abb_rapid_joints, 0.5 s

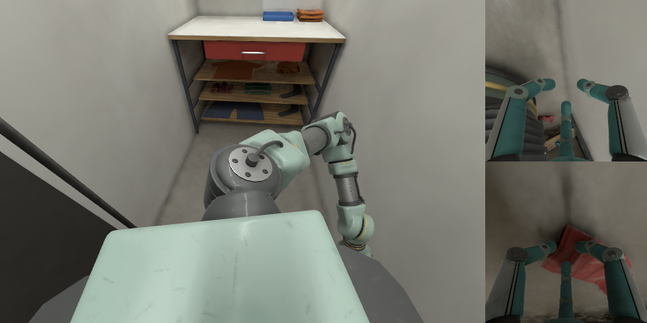R joints -23 23 -3 57 41 -38 44, 86 -427 44, 5 -5 -100, 67 -74 7, 35, tips 0 -26 147, 22 12 146, -22 13 147. L joints 75 41 -127 109 44 -39 -59, 434 155 350, 27 -32 -91, 96 21 21, 40, tips 0 28 147, 24 -14 146, -24 -14 146. Torso joints 15. Base. Head 84 48. Camera 31 78 1049, 7 66 -74, 99 -11 0
T_ROB_R: MoveAbsJ [-22.5,22.9,-3.2,56.8,41.0,-38.0,43.8], vmax, fine, tool0;
T_ROB_R: g_MoveTo 34.9;
T_ROB_R: Set_thumb [0.0,-26.0,146.6];
T_ROB_R: Set_index [21.7,12.4,146.2];
T_ROB_R: Set_middle [-22.1,12.6,146.7];
T_ROB_L: MoveAbsJ [75.0,40.9,-126.6,108.9,43.7,-38.8,-58.9], vmax, fine, tool0;
T_ROB_L: g_MoveTo 40.1;
T_ROB_L: Set_thumb [0.0,28.2,146.6];
T_ROB_L: Set_index [24.4,-13.8,146.4];
T_ROB_L: Set_middle [-24.3,-13.9,146.1];
Set_torso [15.5];
Set_base [0.0,0.0,0.0];
Set_head [84.0,48.1];

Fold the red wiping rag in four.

T_ROB_R: MoveAbsJ [-17.6,22.2,-6.1,46.0,44.0,-31.3,36.9], vmax, fine, tool0;
T_ROB_R: g_MoveTo 34.8;
T_ROB_R: Set_thumb [0.0,-25.9,147.4];
T_ROB_R: Set_index [22.1,12.5,146.3];
T_ROB_R: Set_middle [-21.8,13.2,146.6];
T_ROB_L: Set_index [24.4,-14.5,146.3];
T_ROB_L: Set_middle [-24.5,-13.8,146.1];
Set_base [0.1,0.1,0.0];
Set_head [83.9,48.1];
